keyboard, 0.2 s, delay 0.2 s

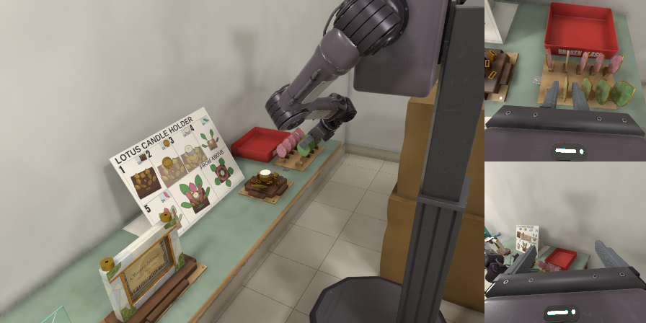R 438 316 1518, -99 12 -4, -3 13 99, 110. L 184 625 1239, -58 73 37, 54 0 84, 24. Base. Camera 713, -4 48 87, 100 9 0

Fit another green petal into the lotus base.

L> f2 x24
